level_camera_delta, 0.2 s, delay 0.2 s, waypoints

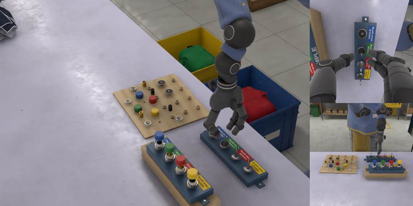R 179 1122 1254, 1 100 0, 88 -1 47, 36, tips 0 -30 176, 15 29 178, -15 29 178. Base. Camera 2124, -3 62 78, 100 4 0

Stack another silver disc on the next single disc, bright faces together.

R454415516500522500499t500500500i500500500m500500500 B500500500
